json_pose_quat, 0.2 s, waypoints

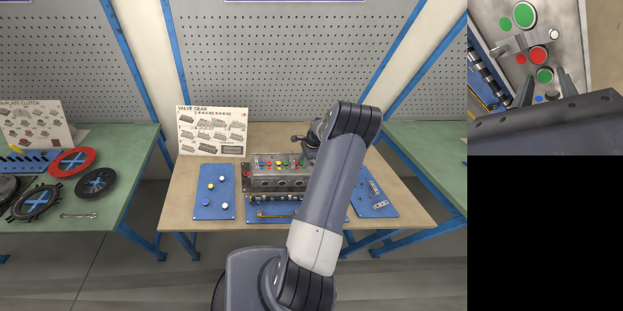R 571 -204 119, -1 1 -100, 100 1 -1, 42. Base. Head 0 48. Camera 21 153 778, 67 0 -74, 0 -100 0
{"arm": {"position": [0.571, -0.204, 0.119], "rotation": [0.005, -0.703, -0.711, -0.001], "gripper": 0.042}, "base": [0.000, 0.000, 0.000], "head": [0.001, 0.838]}

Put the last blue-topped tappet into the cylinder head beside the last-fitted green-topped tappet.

{"arm": {"position": [0.568, -0.196, 0.150]}, "head": [0.000, 0.837]}
